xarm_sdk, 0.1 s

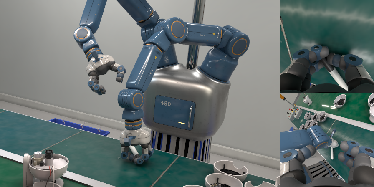R 509 -140 1026, 29 71 -64, 49 -68 -54, 50, tips 0 -37 109, 15 36 110, -15 36 110. L 508 -12 773, -1 20 -98, 18 -96 -19, 0, tips 0 11 106, 18 -6 105, -19 -18 111. Camera 1521 415 1281, -89 -39 -24, -41 91 9
right.set_servo_cartesian([509.4, -140.2, 1025.6, -139.7, -33.1, 11.0])
right.set_gripper_position(371)
right.move_thumb(0.0, -36.6, 109.0)
right.move_index(15.3, 35.8, 109.9)
right.move_middle(-14.8, 36.0, 110.2)
left.set_servo_cartesian([508.4, -12.3, 772.6, -168.8, -1.6, 10.2])
left.set_gripper_position(3)
left.move_thumb(0.0, 10.8, 105.9)
left.move_index(18.1, -6.2, 105.4)
left.move_middle(-18.9, -18.4, 110.9)

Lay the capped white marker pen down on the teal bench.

right.set_servo_cartesian([509.6, -140.1, 1025.5, -139.7, -33.1, 11.0])
right.set_gripper_position(373)
right.move_thumb(0.0, -36.1, 108.8)
right.move_index(15.2, 36.1, 109.9)
right.move_middle(-14.9, 36.0, 110.1)
left.set_servo_cartesian([508.5, -12.2, 771.8, -168.8, -1.6, 10.2])
left.set_gripper_position(35)
left.move_thumb(0.0, 13.8, 105.9)
left.move_index(18.1, -9.2, 105.4)
left.move_middle(-16.9, -19.4, 109.9)
